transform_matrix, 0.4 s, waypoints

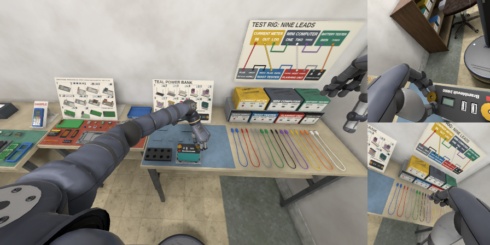R 445 -192 560, 0 0 -100, 100 0 0, 96, tips 15 -12 123, 21 106 124, 4 106 125, -13 107 122, -28 104 102. L 556 103 121, 1 0 -100, 54 84 0, 15, tips 14 -32 124, 24 -63 125, 6 -62 124, -10 -43 56, -22 -42 51. Base. Camera 127 28 740, 66 24 -71, 34 -94 0
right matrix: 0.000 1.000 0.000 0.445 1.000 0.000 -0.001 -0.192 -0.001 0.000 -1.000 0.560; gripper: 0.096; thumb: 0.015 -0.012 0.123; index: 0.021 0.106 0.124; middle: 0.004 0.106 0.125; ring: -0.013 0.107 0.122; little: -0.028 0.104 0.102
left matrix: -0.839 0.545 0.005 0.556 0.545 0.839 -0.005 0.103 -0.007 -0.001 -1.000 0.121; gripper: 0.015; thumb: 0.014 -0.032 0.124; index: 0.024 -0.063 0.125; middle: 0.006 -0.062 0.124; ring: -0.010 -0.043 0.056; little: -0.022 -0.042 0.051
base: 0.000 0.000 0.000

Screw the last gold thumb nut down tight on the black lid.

right matrix: 0.000 1.000 0.000 0.444 1.000 0.000 0.000 -0.193 0.000 0.000 -1.000 0.560
left matrix: -0.788 0.616 0.002 0.554 0.616 0.788 -0.002 0.103 -0.003 0.000 -1.000 0.121; thumb: 0.014 -0.031 0.124; index: 0.024 -0.064 0.125; middle: 0.007 -0.063 0.124; ring: -0.010 -0.044 0.055; little: -0.021 -0.042 0.051
